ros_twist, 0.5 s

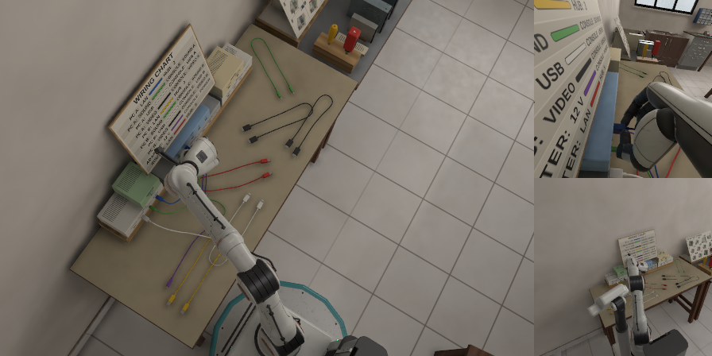R 671 -375 116, 43 -12 -89, -26 -96 0, 0, tips 18 53 153, 26 81 156, 9 64 89, -14 61 80, -31 59 73. Base. Camera 136 172 1973, 13 -31 -94, -85 -52 6

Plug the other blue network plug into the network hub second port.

twist: {linear: {x: -0.009, y: 0.001, z: 0.000}, angular: {x: 0.02, y: 0.00, z: -0.02}}
gripper: {position: 0.000}
thumb: {thumb_x: -0.012, thumb_y: -0.025, thumb_z: 0.018}
index: {index_x: -0.006, index_y: 0.025, index_z: 0.019}
middle: {middle_x: 0.000, middle_y: 0.000, middle_z: 0.000}
ring: {ring_x: 0.000, ring_y: 0.000, ring_z: 0.000}
little: {little_x: 0.000, little_y: 0.000, little_z: 0.000}
cmd_vel: {linear: {x: 0.001, y: 0.000}, angular: {z: 0.001}}
